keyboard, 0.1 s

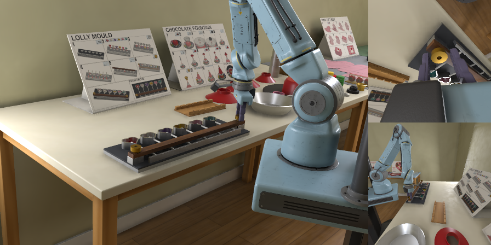R 222 458 1393, 0 100 0, 9 0 -100, 37. Base. Camera 1303, 2 34 94, 100 -7 0

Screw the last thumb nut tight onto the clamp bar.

> a3 s1 q12
